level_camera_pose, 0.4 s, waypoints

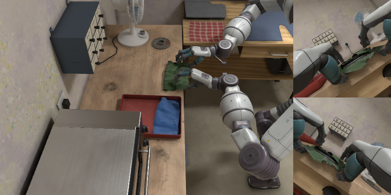R 171 1007 1180, -75 66 -8, -66 -75 -9, 55, tips 21 20 153, 30 95 154, 6 96 155. L 153 1008 1023, -71 67 21, 64 74 -19, 55, tips 21 -20 153, 30 -95 154, 6 -96 155. Base. Camera 1855, -3 74 67, 100 4 0
R543752545425566492434425491055t500500500i500500500m500500500 L538752506429567521564574481055t500500500i500500500m500500500 B500500500

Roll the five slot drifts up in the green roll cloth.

R543752545425566490435425491047t500504500i500495500m500495500 L539752506428566521563575481047t500496500i500505500m500505500
